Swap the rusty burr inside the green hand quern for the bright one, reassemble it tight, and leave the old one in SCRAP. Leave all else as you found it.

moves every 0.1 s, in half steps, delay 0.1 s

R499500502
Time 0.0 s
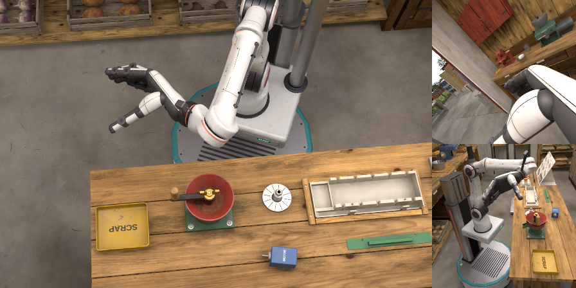C566 R442833424405528488489504599136t521485675i530648677m506649678r482650673l460647646e538834496

B496500500
B485500500
B469500500
B456500500
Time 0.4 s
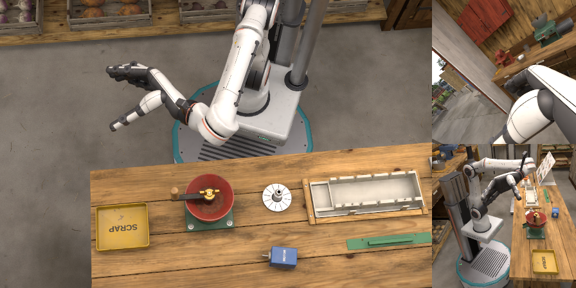C566 R444833430405528489489503599136t521484675i530648677m506649678r482650673l460647646e540834502

R503496506 B447500500
B442500500
B443500501
B448500501
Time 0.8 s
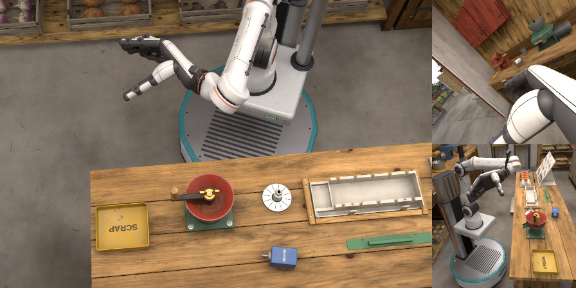C566 R452833454405528488489504599136t521484675i530648677m506649678r482650673l460647646e547834525

B457500500
B467500500
R498500499 B482500500
hold
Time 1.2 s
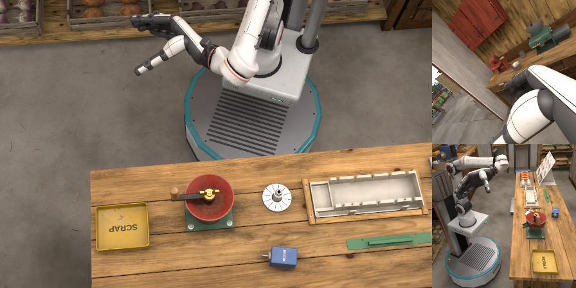C566 R456833468405528488488504599136t521484675i530648677m506649678r482650673l460647646e552834539

hold
hold
hold
hold
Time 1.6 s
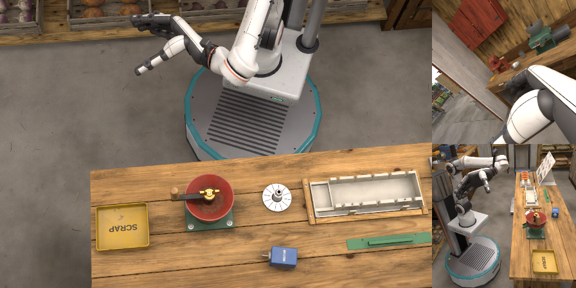C566 R456833467405528488489504599136t521484675i530649677m506649678r482650673l460647646e552834539

Rm500498500
Ri497500500m500479499r500489502l500498501
Ri494500500m500443482r500447494l502472509
Ri493500499m502425449r502413457l508428497
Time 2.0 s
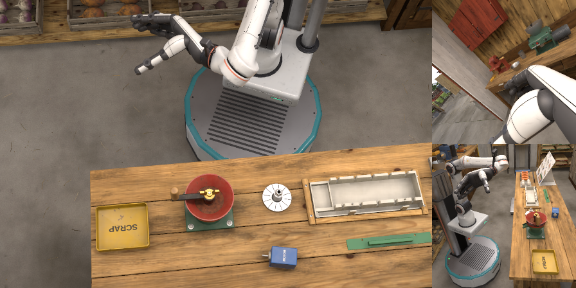C566 R456833467405528488489504599127t521484675i527648677m505618674r482626674l461637650e552834539

Rm503444435r504430429l510415458
Rm503476453r502471435l506448433
Ri499500500r501496468l502486453
Rm500499494l500502479
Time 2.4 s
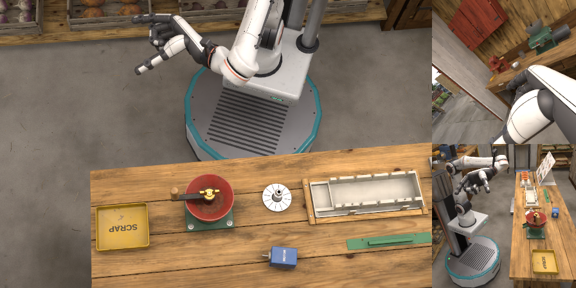C566 R456833467405528488489504599100t521484675i522648676m509562609r485557599l470553596e552834539

Rr500500497l501501494
Rm500500499l501501496
R505502496501498498500t500504501i500489502
R517508482504494498500t500509501i500484502
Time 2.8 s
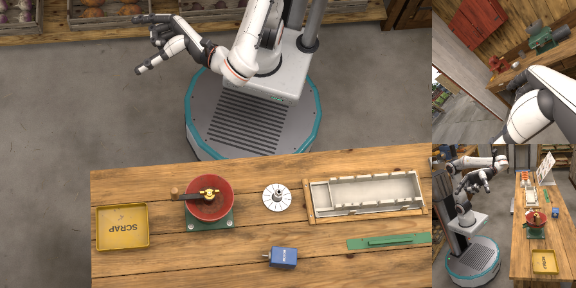C566 R456833467405529488488504599096t522485676i522645677m509562606r486557594l470556585e552834539

R531516463506488494500t500512501i500484501
R547524440511480490500t500513500i500488500
R559526423515474486500t500512500i500488500
R564526415516468484500t500512500i500488500
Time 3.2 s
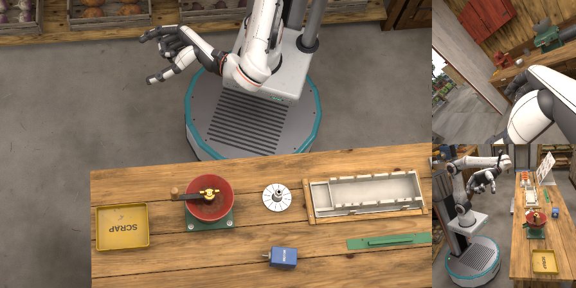C566 R466838454410536478475497597069t522502677i522624678m509562606r486557594l470556585e552834537

R565528410517464482500t500513500i500488500
R563528409518462481500t500512500i500488500
R561530408521458480500t500511500i500495500
R559528412521458480500t500510500i500495500
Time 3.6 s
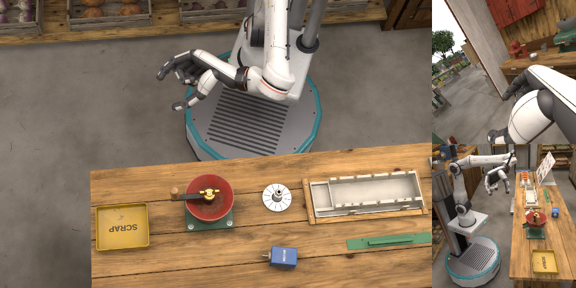C566 R480845433424552462450489586047t522518677i522610678m509562606r486557594l470556585e552834533

R559530412520458477500t500502500i500495500l500500499
R557528411520456477500i500499500
R555530411520456477500t500503500i499500500
R555532414519458479500t500508499i500493499m500500499r500500499l501500499
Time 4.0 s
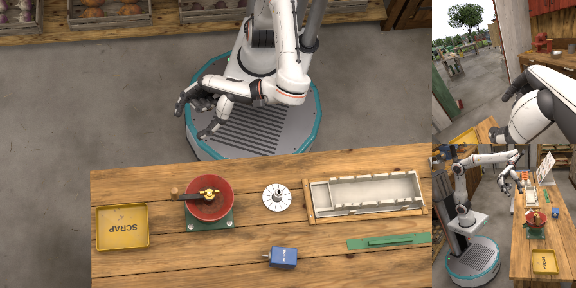C566 R494853413447570453425486565042t522521677i521607678m509562605r486557594l469556585e553835526

R555536411519458479500t500501500i500499500l501500500
R557540408519458479500t500501500i500502500m500500501r500500501
R555544407518458481500m500500501r500500501
R554550409516460481500
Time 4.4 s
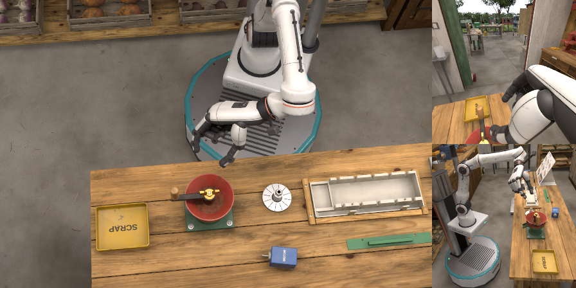C566 R506862396469583453410490542038t522525676i521606678m509562605r486557594l470556585e554837518

R550556416516464481500
R543564428512470484500
R529566447508476486500
R514558473505484491500
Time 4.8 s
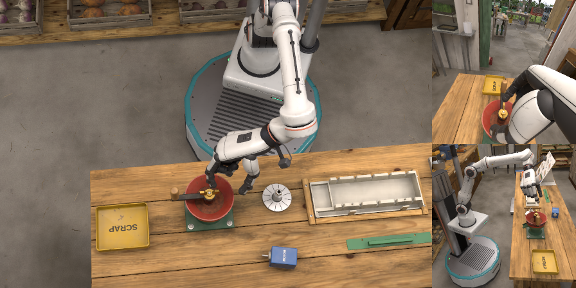C566 R519878378491591460402498517038t522525676i521607678m509562606r486557594l470556585e554842504

R502540492
R499518502
R498504503498498499500
R498498503
